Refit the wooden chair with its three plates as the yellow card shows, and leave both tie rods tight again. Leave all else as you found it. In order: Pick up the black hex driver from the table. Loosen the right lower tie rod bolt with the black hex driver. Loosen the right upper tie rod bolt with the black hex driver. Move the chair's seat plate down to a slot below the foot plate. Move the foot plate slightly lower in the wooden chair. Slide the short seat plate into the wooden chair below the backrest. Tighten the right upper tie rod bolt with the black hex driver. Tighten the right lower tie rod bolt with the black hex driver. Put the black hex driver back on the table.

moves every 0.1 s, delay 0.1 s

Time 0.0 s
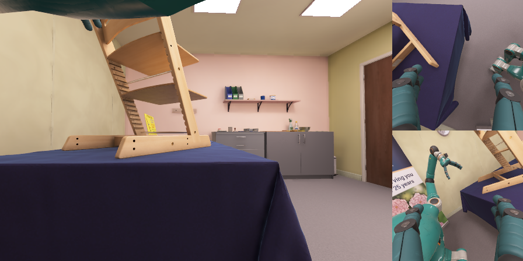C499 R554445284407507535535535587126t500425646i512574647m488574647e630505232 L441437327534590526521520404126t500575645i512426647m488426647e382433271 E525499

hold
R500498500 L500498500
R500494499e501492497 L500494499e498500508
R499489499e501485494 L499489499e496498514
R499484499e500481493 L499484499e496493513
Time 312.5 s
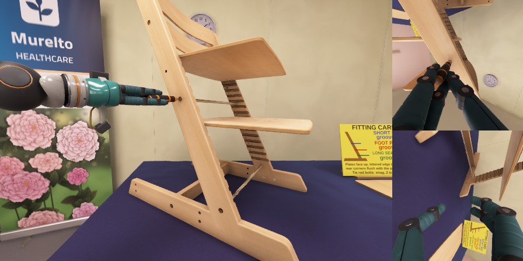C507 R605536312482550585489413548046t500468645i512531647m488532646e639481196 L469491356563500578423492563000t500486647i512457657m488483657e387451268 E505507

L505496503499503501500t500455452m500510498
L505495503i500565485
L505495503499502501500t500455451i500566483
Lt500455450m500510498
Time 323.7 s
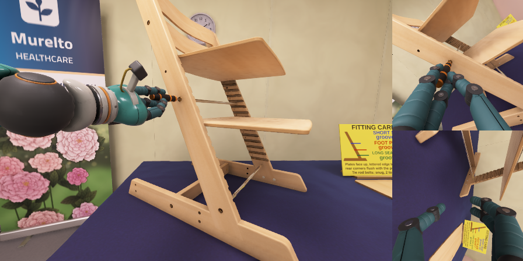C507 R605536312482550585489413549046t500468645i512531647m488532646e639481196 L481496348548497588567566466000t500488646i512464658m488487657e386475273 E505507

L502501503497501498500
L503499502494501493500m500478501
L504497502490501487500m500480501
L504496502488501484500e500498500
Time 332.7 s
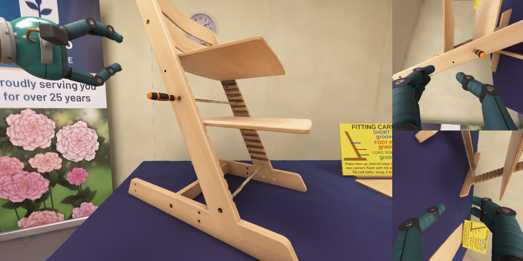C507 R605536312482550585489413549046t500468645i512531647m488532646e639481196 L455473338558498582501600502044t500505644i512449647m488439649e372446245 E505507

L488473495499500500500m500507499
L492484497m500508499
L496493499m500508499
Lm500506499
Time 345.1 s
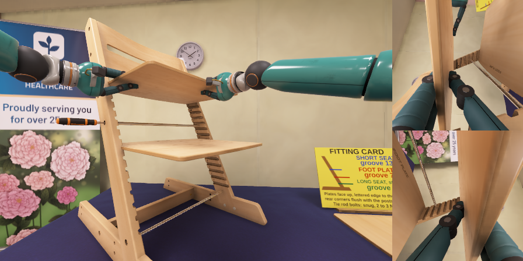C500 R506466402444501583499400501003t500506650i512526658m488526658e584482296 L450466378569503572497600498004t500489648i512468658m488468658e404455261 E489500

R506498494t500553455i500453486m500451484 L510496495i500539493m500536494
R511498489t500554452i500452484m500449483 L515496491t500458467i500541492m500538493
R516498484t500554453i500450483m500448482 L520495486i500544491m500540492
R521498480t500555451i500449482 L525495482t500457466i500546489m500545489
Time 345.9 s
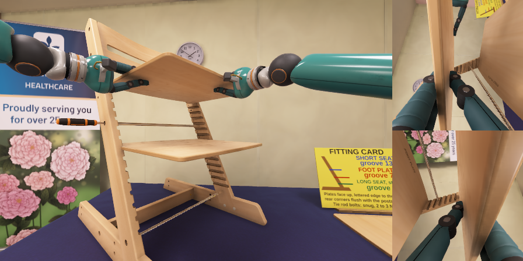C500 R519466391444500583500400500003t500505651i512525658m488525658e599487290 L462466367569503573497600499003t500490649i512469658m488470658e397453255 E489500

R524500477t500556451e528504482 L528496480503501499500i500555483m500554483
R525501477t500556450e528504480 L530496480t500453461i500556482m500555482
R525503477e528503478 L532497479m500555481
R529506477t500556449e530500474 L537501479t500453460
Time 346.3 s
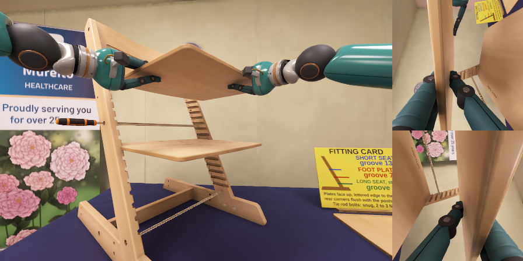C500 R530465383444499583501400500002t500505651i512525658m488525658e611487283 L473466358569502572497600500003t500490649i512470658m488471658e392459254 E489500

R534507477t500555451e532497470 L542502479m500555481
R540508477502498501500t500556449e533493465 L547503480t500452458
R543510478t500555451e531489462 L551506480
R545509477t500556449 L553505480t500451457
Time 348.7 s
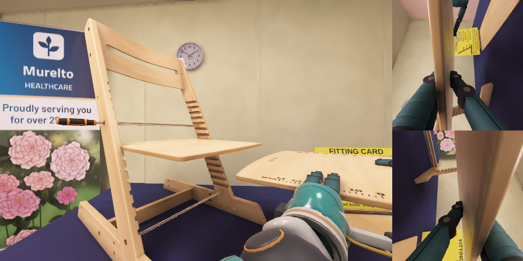C500 R613530345444499583501400500002t500505651i512524658m488525658e642482236 L556530320569500573499600501003t500491649i512470658m488471658e449543248 E489500

R464536505t500555451 L472534506t500450455
R458535506t500556449 L466532507t500450454
R456534506t500556451 L463530508t500450455
R455531506t500556449 L462527508t500450454
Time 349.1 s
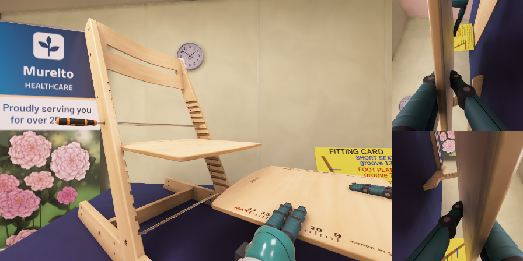C500 R599545348443499582501400499002t500505651i512524658m488525658e640499239 L542545323569500573499600501003t500491649i512470658m488471658e441549239 E489500

R456527507t500556451 L462524508t500450455
R457521507t500556450 L463518508t500450454
R457516507 L463512508t500450455
R458511507 L464507509t500450454
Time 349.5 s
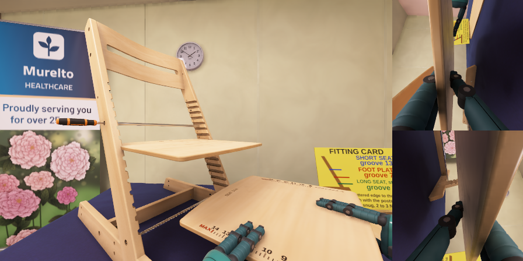C500 R581555352443499582501400499002t500505651i512524658m488525658e634514242 L524555327569500573499600501003t500491649i512470658m488471658e432553232 E489500

R459508506 L465505509t500450455
R463506505 L468503507t500450454
R468505504 L473502506t500450455
R476504503 L481500505t500450454
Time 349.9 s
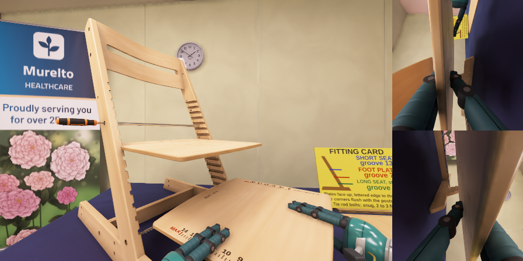C500 R565558355443499582501400499002t500505651i512524658m488525658e627524245 L508558331569500573499600501003t500491649i512470658m488471658e422551230 E489500

R483503501 L488499503t500450455
R490502499 L496498501t500450454
Lt500450455
Lt500450454
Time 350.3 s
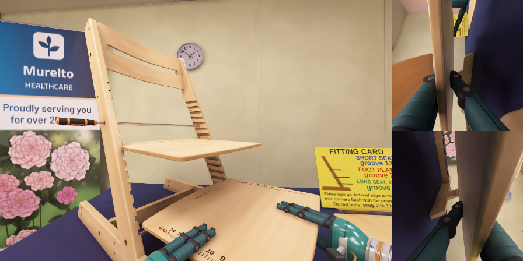C500 R560559356443499582501400499002t500505651i512524658m488525658e623528247 L503559332569500573499600501003t500491649i512470658m488471658e419550229 E489500

Lt500450455
Lt500450454 E499501
Lt500450455 E499515
L503497499t500450454 E499537
Lt500450455 E500555
Lt500450454 E500555
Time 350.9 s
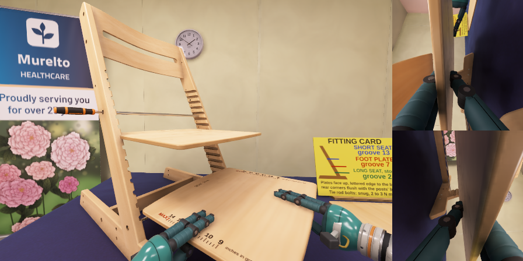C505 R559557356443499582501400499002t500505651i512524658m488525658e623526247 L503557332568500573499600501003t500491649i512470658m488471658e418548229 E489505

Lt500450455
Lt500450454
Lt500450455
Lt500450454
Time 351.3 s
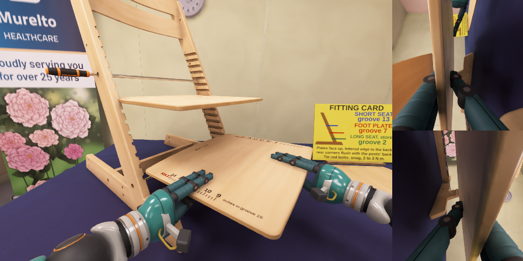C514 R559553356443499582501400499002t500505651i512524658m488525658e623522247 L503553331568500573499600501003t500491649i512470658m488471658e418545228 E489514

Lt500450455
Lt500450454
Lt500450455
R497501498 L502497500t500450454
R495501500501501502500 L499496503500501501500t500450455
R492502502 L496495506500502502500t500450454
R489502505500501503500 L493495508500502502500t500450455
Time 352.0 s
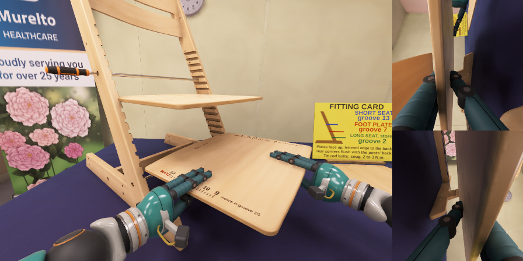C514 R558553356443499582501400500002t500505651i512524658m488525658e622523247 L501553332569501573498600501003t500491649i512470658m488471658e418544229 E489514

R487502506500501503500 L491495509t500450454
R488502505 L493496508500501501500t500450455
R491501503 L495497506t500450454
R493501502 L498497503t500450455
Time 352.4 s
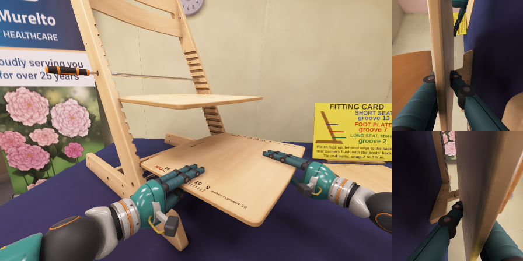C514 R554554359444499583503400501002t500505651i512524658m488525658e619526249 L497552336569502572496600500003t500491649i512470658m488471658e415540232 E489514

R495501500 L500497502t500450454
Lt500450455
R497500498 L502497500t500450454
Lt500450455
Lt500450454
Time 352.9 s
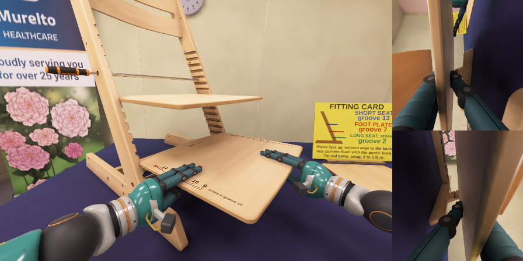C514 R553554360444499583503400501002t500505651i512524658m488525658e618526250 L496552337569502572496600500003t500491649i512470658m488471658e414540233 E489514

R497501498 L502497500t500450455
R495501500 L500497502t500450454
R494501501 L499497503t500450455
Lt500450454
L502497500t500450455
Lt500450454
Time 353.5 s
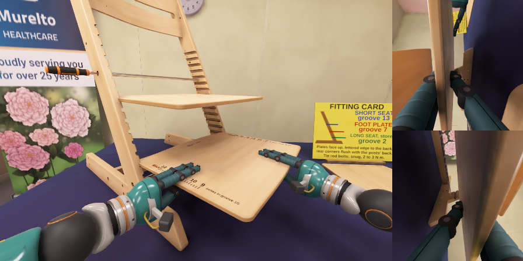C514 R552554361444499583503400501002t500505651i512524658m488525658e617527251 L495552337569502572496600500003t500491649i512470658m488471658e414539233 E489514

Lt500450455
R497501498 L502497500t500450454
R495501500 L500497502t500450455
R492501503 L497497505t500450454
R488501507 L492497509t500450455
R483501511 L488497513t500450454
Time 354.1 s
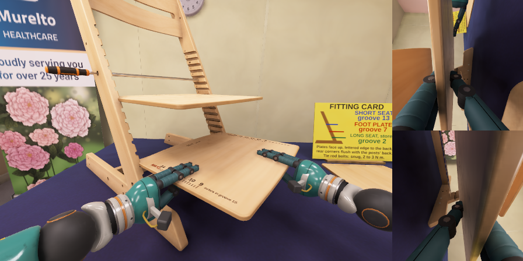C514 R551554362444499583503400501002t500505651i512524658m488525658e616527252 L494552339569502572496600500003t500491649i512470658m488471658e413539234 E489514

R479501515502500502500 L484496516501501501500t500450455
R477501516 L481496518t500450454
R478501516 L482496518t500450455e501493510
R482501512 L485496514t500450454
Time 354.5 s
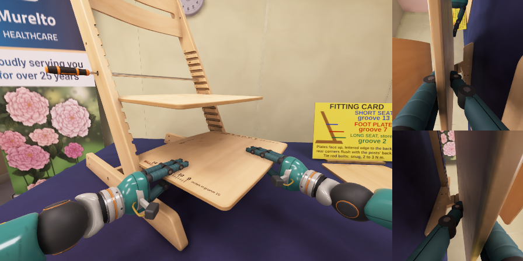C514 R543554369444498583503400500002t500505651i512524658m488525658e609529258 L487553345569503572495600501003t500491649i512470658m488472658e413536237 E489514

R487501508 L490496510t500450455
R491500504 L495496506t500450454
R495500501 L499496503t500450455
Lt500450454
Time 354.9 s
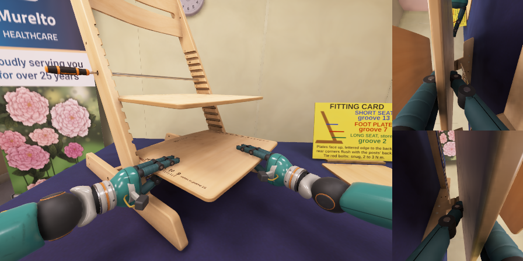C514 R538554373444498583503400500002t500505651i512524658m488525658e604529263 L481552350570503572495600501003t500491649i512471658m488472658e413535239 E489514

L502496500t500450455
Lt500450454
Lt500465475i500521497m500519498
Lt500497498i500501500m500496500
Lt500511503m500494500
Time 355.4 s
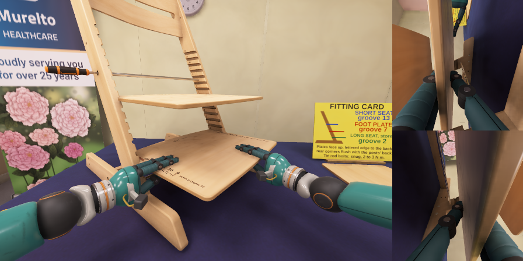C514 R537554374444498583503400500002t500505651i512524658m488525658e603529263 L481553350569503572495600501004t500491649i512469658m488470658e413535240 E489514

hold
Lt500508502i500489499m500489499
Lt500505501i500489499m500489499
Lt500505500i500489499m500489498
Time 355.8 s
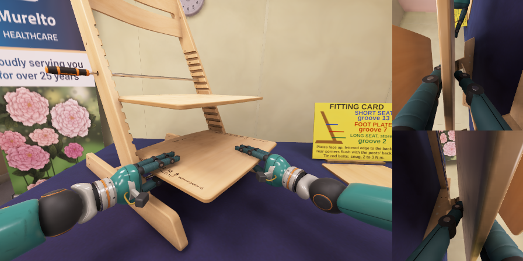C514 R537555373444498583503400500002t500505651i512524658m488525658e603530263 L482551350570502571495600501020t500502652i512467658m488464658e413534240 E489514

Li500489498m500489498
Li500490498m500490497
Lt500501500i500490497m500490497
Li500490497m500490496
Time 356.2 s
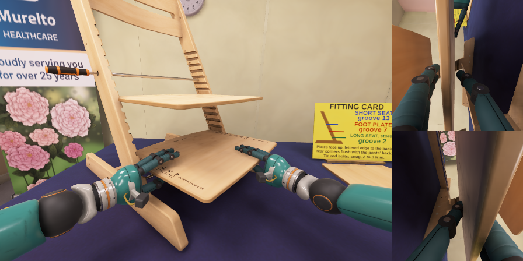C514 R537555373444498583504400500002t500505651i512524658m488525658e603530263 L482552350570502571495600501036t500506652i512455656m488452655e413534240 E489514

Li500490496m500490496
Li500491496m500495497
Li500496497m500500498
Li500501498m500504499
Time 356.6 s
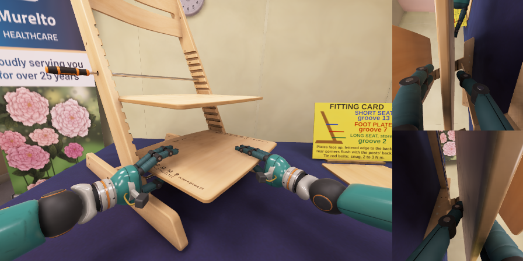C514 R537555373444498583504400500002t500505651i512524658m488525658e603530263 L481552350570503571495600501046t500507653i512445652m488443651e413534240 E489514

Li500505499m500506499
L500498499i500507499m500507499
Li500507499m500507499
Li500507498m500507498
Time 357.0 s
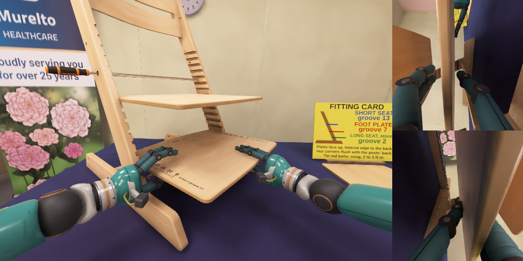C514 R537555373444498583504400500002t500505651i512524658m488525658e603530263 L482551350570502571495600501039t500507652i512450650m488451650e413534240 E489514

Li500507498m500507498
Rt500552457i500459488m500457487 Li500507498m500507498
Rt500524487i500510500m500510500 Li500506498m500506498
Rt500489503i500515500m500515500
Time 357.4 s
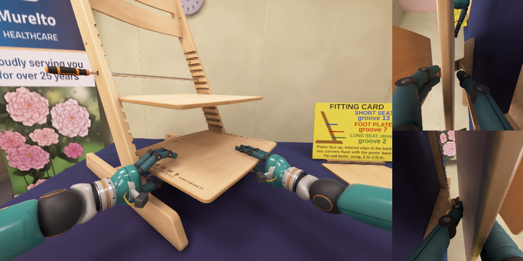C514 R537555373444498583504400500003t500505651i512525658m488525658e603530263 L482551350570503571495600501031t500507652i512459648m488459648e413534240 E489514

Ri500518499m500518499
Ri500511499m500511499
Rt500495500i500511498m500511498
Rt500496500i500511498m500511498
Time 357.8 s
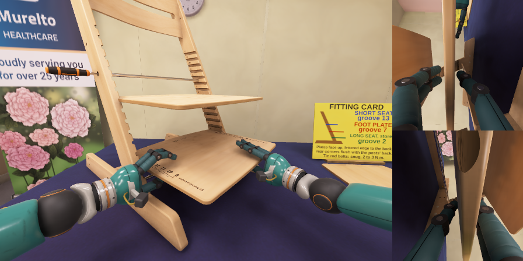C514 R537554374444496583505400499028t500493654i512538658m488539658e603530263 L481551350570502571495600501028t500507652i512462647m488462647e413534240 E489514

Rt500495500i500511499m500511498
Ri500511498m500511498
Ri500511498m500511498
Ri500510497m500511498
